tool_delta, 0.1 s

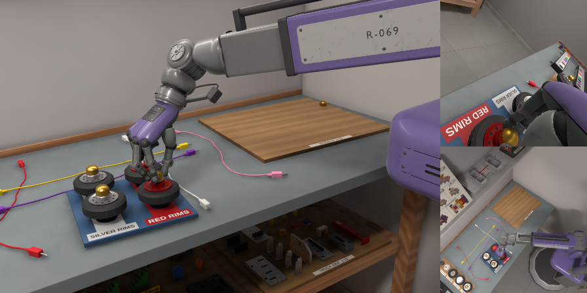R -135 366 784, 0 100 0, -69 0 -72, 17, tips 14 31 122, 24 61 123, 6 63 122, -8 29 64, -17 31 56. Base. Camera 447, -1 37 93, 100 3 0

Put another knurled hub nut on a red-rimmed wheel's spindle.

R500501501500500549485t502511497i499494498m500498499r500500499l501499501
